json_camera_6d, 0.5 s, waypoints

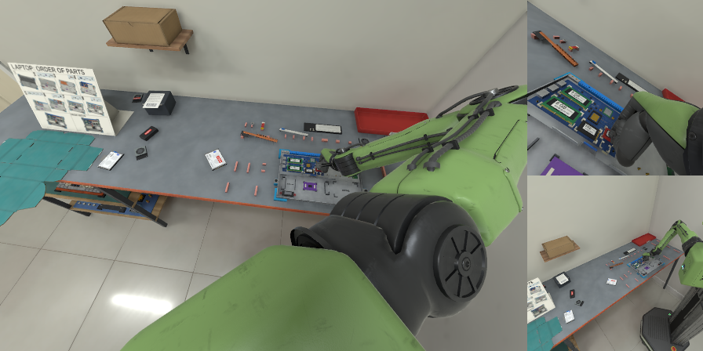R 240 -32 765, -6 50 86, 10 -86 51, 0, tips 21 44 80, 18 47 124, 6 43 74, -10 40 66. Base. Camera 668, 0 -52 -86
{"arm": {"position": [0.240, -0.032, 0.765], "rotation": [-0.993, -0.114, -0.006, 0.096, -0.857, 0.506], "gripper": 0.000, "thumb": [0.021, 0.044, 0.080], "index": [0.018, 0.047, 0.124], "middle": [0.006, 0.043, 0.074], "ring": [-0.010, 0.040, 0.066]}, "base": [0.000, 0.000, 0.000]}

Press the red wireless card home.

{"arm": {"position": [0.236, -0.028, 0.772], "rotation": [-0.993, -0.117, -0.009, 0.096, -0.858, 0.504], "gripper": 0.000, "thumb": [0.021, 0.044, 0.080], "index": [0.017, 0.048, 0.125], "middle": [0.006, 0.043, 0.074], "ring": [-0.010, 0.040, 0.067]}, "base": [0.000, 0.000, -0.002]}
